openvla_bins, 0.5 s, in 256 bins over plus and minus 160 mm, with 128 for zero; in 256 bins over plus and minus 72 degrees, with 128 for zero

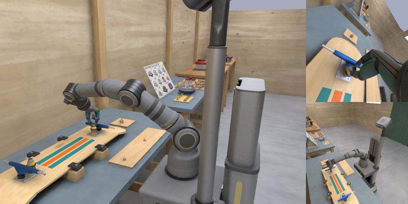R -296 109 1182, -1 96 29, 66 -21 72, 4, tips 13 28 104, 13 51 105, 6 38 53. Base. Camera 559, 1 -96 -29

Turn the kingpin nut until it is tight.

129 128 129 129 53 105 30 127 120 129 128 134 129 128 128 128 128 128 128
